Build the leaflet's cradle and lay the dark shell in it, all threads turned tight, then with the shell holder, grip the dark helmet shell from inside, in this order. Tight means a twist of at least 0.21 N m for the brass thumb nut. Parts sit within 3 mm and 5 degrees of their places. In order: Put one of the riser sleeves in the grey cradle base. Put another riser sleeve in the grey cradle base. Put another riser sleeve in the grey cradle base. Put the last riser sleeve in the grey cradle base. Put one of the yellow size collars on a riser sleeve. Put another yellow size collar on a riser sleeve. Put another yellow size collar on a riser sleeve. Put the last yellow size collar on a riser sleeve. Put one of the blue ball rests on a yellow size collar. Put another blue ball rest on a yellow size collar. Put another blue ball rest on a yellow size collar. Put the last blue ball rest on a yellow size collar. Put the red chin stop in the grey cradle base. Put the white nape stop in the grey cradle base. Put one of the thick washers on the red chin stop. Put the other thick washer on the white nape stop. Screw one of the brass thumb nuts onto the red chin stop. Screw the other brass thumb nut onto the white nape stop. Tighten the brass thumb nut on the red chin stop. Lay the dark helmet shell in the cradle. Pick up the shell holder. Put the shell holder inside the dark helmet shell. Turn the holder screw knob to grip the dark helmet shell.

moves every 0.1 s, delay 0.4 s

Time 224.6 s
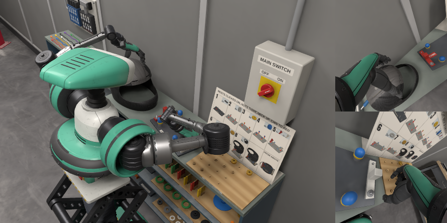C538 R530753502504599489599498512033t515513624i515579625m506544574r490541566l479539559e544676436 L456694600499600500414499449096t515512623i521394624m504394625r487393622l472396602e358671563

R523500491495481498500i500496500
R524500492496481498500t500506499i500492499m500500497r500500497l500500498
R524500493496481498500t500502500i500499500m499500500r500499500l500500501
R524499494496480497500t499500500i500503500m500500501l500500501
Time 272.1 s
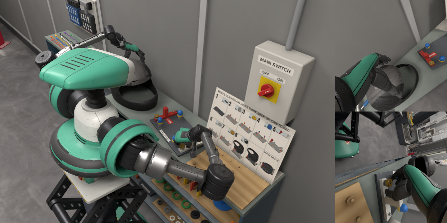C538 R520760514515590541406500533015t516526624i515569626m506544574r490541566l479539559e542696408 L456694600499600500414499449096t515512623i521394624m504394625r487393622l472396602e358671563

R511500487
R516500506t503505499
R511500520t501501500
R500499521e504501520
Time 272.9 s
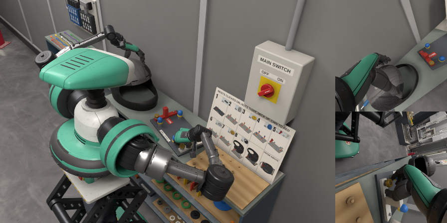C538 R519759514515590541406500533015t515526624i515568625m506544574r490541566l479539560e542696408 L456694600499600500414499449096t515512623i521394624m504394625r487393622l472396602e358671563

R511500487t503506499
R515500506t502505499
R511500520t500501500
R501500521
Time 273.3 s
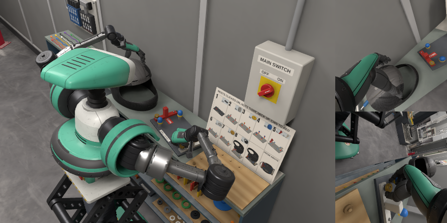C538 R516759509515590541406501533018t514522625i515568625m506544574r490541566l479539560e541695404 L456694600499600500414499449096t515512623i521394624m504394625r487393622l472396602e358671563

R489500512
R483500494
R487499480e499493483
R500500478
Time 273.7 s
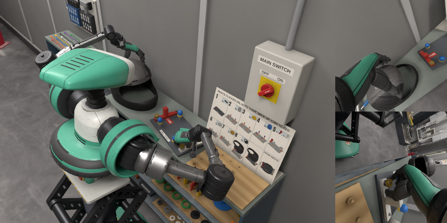C538 R519760514515590541406500533015t515526624i515569625m506544574r490541566l479539560e542697408 L456694600499600500414499449096t515512623i521394624m504394625r487393622l472396602e358671563

R511499487t505507499
R516500505
R512500520t501501500
R500500522
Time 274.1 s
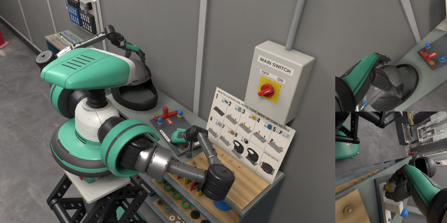C538 R516760509515590541406501533019t513522625i515568625m506544574r490541566l479539560e542695404 L456694600499600500414499449096t515512623i521394624m504394625r487393622l472396602e358671563

R488500512t499499500
R483500493
R488499481
R498499486
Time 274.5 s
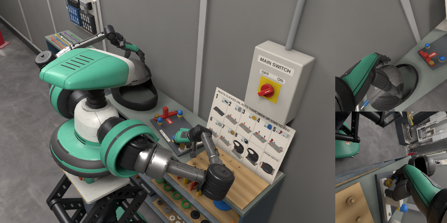C538 R519760514515590541406500533015t516526625i515569625m506544574r490541566l479539560e542696408 L456694600499600500414499449096t515512623i521394624m504394625r487393622l472396602e358671563

R506499498t504507499
R507500504t504508499
R503500503
Rt501502500
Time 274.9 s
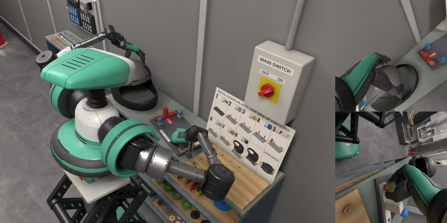C538 R516760510515590541406501533020t512520625i515568625m506544574r490541566l479539560e542696405 L456694600499600500414499449096t515512623i521394624m504394625r487393622l472396602e358671563

hold
R500500498
R502500493t499502500
R505500489
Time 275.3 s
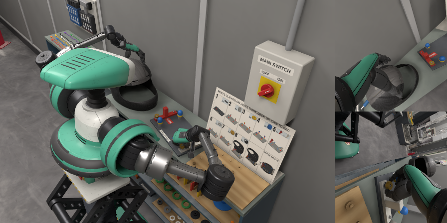C538 R518760512515590541406500533015t516526624i515568625m506544574r490541566l479539560e542696406 L456694600499600500414499449096t515512623i521394624m504394625r487393622l472396602e358671563

R508500501t499500500e501497502
R508500516
R499499520t500498500
R489500512i501495499
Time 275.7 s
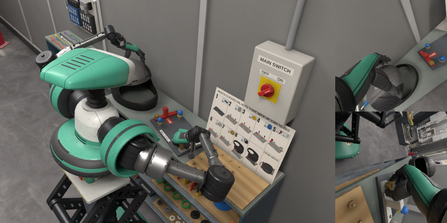C538 R518760509515590541406500533014t515527624i515570626m506544574r490541566l479539560e541696403 L456694600499600500414499449096t515512623i521394624m504394625r487393622l472396602e358671563

R484500494i500499500
R488499480
R500499478
R511500487t504507499
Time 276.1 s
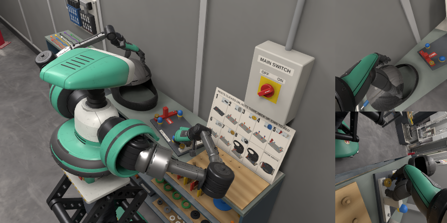C538 R518760515515590541406500533014t515526624i515568625m506544574r490541566l479539560e542696409 L456694600499600500414499449096t515512623i521394624m504394625r487393622l472396602e358671563

R515500506
R511500520t500501500
R501500522
R489500512i500496499e502499512
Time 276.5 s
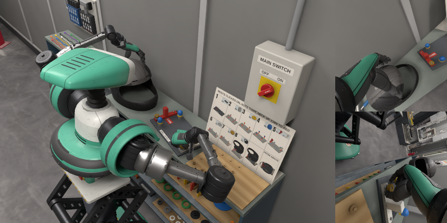C538 R517760508515590542406501533016t515525624i515568625m506544574r490541566l479539560e541695403 L456694600499600500414499449096t515512623i521394624m504394625r487393622l472396602e358671563

R484499493
R488499479i500499500
R499500479
R510500488t504506499
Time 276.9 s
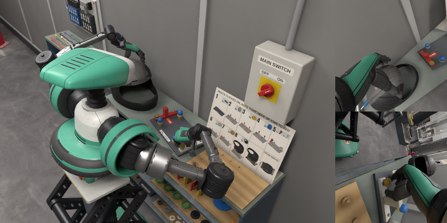C538 R518760515515590541406500533015t515526624i515568625m506544574r490541566l479539560e542697409 L456694601499600500414499449096t515512623i521394624m504394625r487393622l472396602e358671563

R515500506t503505499
R512500519t501501500
R501500521
R489500511t499499500
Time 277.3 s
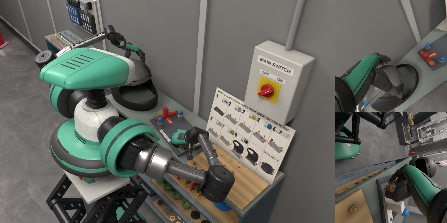C538 R517760508515590542406501533015t515525624i515568625m506544574r490541566l479539560e541695403 L456694600499600500414499449096t515512623i521394624m504394625r487393622l472396602e358671563

R483500493
R488499480
R500500479t502503500
R511499488t504507500e500494490
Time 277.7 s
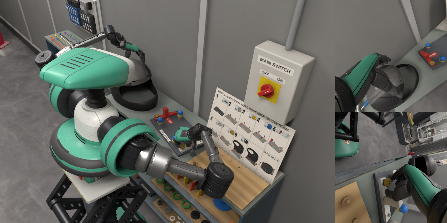C538 R518760515515590541406500533015t516526624i515568625m506544574r490541566l479539560e542697409 L456694601499600500414499449096t515512623i521394624m504394625r487393622l472396602e358671563

R516499506
R512500520t501501500
R500500521t500499500
R488500511
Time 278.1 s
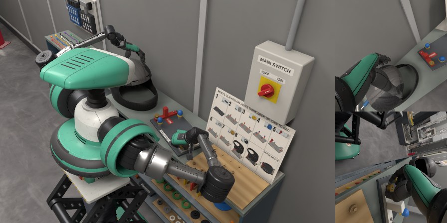C538 R517760508515590541406501533015t515525624i515568625m506544574r490541566l479539560e541695403 L456694600499600500414499449096t515512623i521394624m504394625r487393622l472396602e358671563

R483499493
R488499480
R500500479
R511500487t503507499
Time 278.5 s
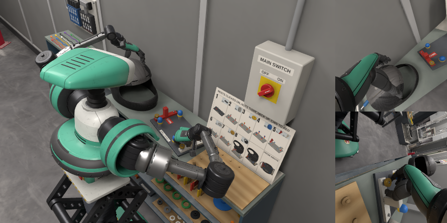C538 R518760515515590541406500533015t515526625i515568625m506544574r490541566l479539560e542696409 L456694601499600500414499449096t515512623i521394624m504394625r487393622l472396602e358671563

R515500505
R511500520t500501500
R500500522e504501521
R489500512
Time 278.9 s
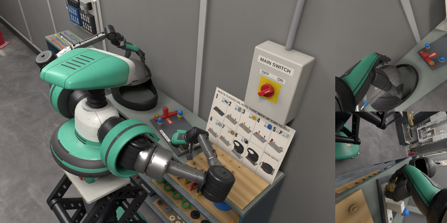C538 R517760508515590542406501533016t515525625i515568625m506544574r490541566l479539560e541695403 L456694600499600500414499449096t515512623i521394624m504394625r487393622l472396602e358671563

R484499493i500499500
R488499479
R500500478
R510500487t504506499
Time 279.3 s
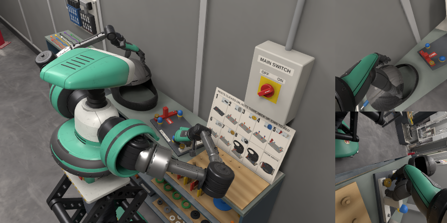C538 R518760515515590541406501533015t515526625i515568625m506544574r490541566l479539560e542696409 L456694601499600500414499449096t515512623i521394624m504394625r487393622l472396602e358671563

R515500506t503505499
R512500520t501501500
R501500522
R489500512t499499500
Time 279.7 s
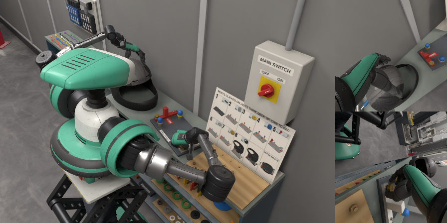C538 R518760508515590541406500533015t515526624i515569626m506544574r490541566l479539560e541695403 L456694600499600500414499449096t515512623i521394624m504394625r487393622l472396602e358671563

R483499493
R488499479
R500500478e498493481
R511500487t504506500
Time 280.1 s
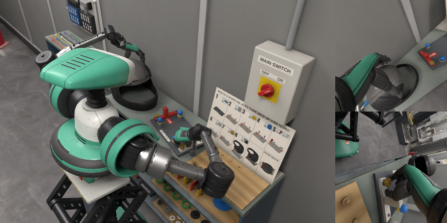C538 R518760515515590541406500533015t515526625i515568626m506544574r490541566l479539560e542697409 L456694601499600500414499449096t515512623i521394624m504394625r487393622l472396602e358671563

R515500506t503505500
R511500520t501502500
R500500521
R489500511t500499500i500496499
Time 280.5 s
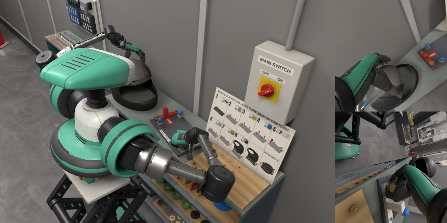C538 R517760508515590542406501533016t514525624i515568626m506544574r490541566l479539560e541694403 L456694600499600500414499449096t515512623i521394624m504394625r487393622l472396602e358671563

R484500493i500499500
R488499481
R497499486
R506499499t503506499
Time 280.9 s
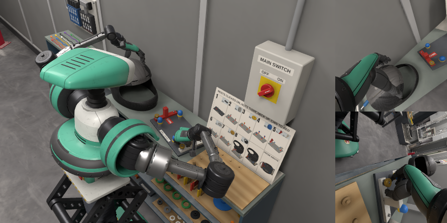C538 R518760515515590541406500533014t516526624i515568626m506544574r490541566l479539560e542696409 L456694601499600500414499449096t515512623i521394624m504394625r487393622l472396602e358671563

R507500505t502507499
Rt501505499
R501500501t500502500
hold
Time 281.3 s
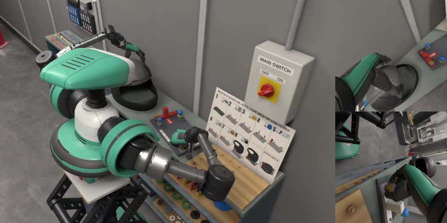C538 R517760511515590541406501533017t515523625i515568626m506544574r490541566l479539560e542696405 L456694600499600500414499449096t515512623i521394624m504394625r487393622l472396602e358671563

R500499498
R502499492
R505499489
R508500501t499500500e501497502
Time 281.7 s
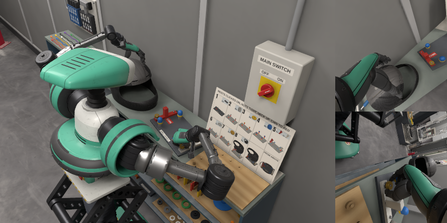C538 R518760512515590541406500533014t516526624i515568626m506544574r490541566l479539560e542696406 L456694600499600500414499449096t515512623i521394624m504394625r487393622l472396602e358671563

R508500516
R499500520t500499500i500495499
R488500512t500499500
R483500494
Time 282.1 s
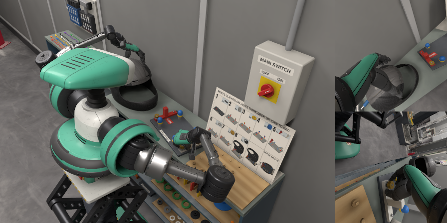C538 R519760510515590541406500533016t515527624i515571626m506544574r490541566l479539560e541695404 L456694600499600500414499449096t515512623i521394624m504394625r487393622l472396602e358671563

R488499480i500501500
R500499478i500501500
R511499487t505507499
R516500505
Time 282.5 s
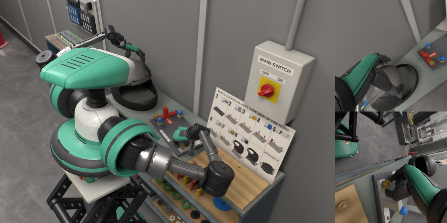C538 R516760514515590541406501533017t513523625i515567625m506544574r490541566l479539560e542696408 L456694601499600500414499449096t515512623i521394624m504394625r487393622l472396602e358671563

R512501520t501501500
R500500522e504501521
R488500512t499499500i500495499
R483499493i499498500
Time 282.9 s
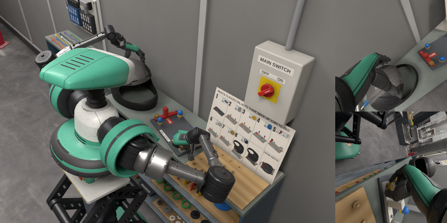C538 R519760509515590541406500533016t516526624i515571626m506544574r490541566l479539560e541695404 L456694600499600500414499449096t515512623i521394624m504394625r487393622l472396602e358671563

R488499479
R500499478t502503500
R511500487t503507500
R516500506t502505500
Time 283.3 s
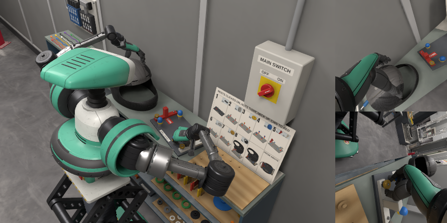C538 R516760514515590541406501533017t513523625i515568625m506544574r490541566l479539560e542695408 L456694601499600500414499449096t515512623i521394624m504394625r487393622l472396602e358671563

R512500520t500501500
R500500522i501497499
R488500512i501496499
R483500493
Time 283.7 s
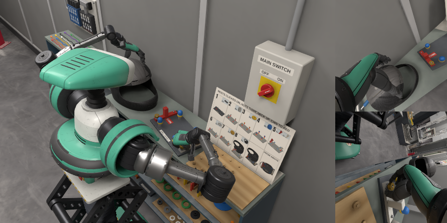C538 R519760509515590541406500533015t515527625i514571626m506544574r490541566l479539560e542695404 L456694600499600500414499449096t515512623i521394624m504394625r487393622l472396602e358671563

R488499479
R500500478e498493481
R511500487t505506499
R516499506t503505499
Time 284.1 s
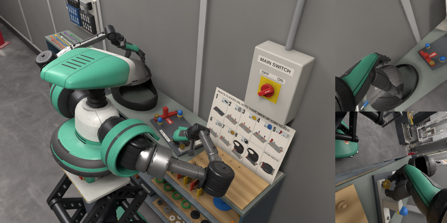C538 R516760514515590541406501533017t513524625i515568625m506544574r490541566l479539560e542696408 L456694601499600500414499449096t515512623i521394624m504394625r487393622l472396602e358671563

R512500520t501501499
R501499522
R488500512
R483500493
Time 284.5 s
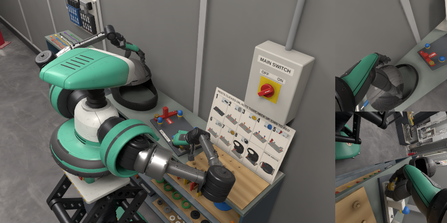C538 R519760510514590541405500533016t516527624i515571626m506544574r490541566l479539560e542694404 L456694600499600500414499449096t515512623i521394624m504394625r487393622l472396602e358671563

R487499480
R500500478t502503500
R511500487t504507500
R516500506e502498506
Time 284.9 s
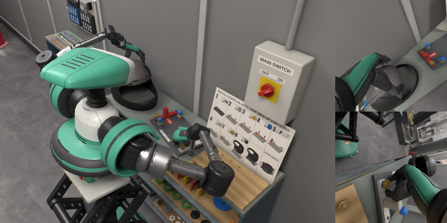C538 R516760514515590541406501533017t514523624i515568625m506544574r490541566l479539560e542696408 L456694601499600500414499449096t515512623i521394624m504394625r487393622l472396602e358671563

R512500520t500501500
R501500522
R488500512
R483500493
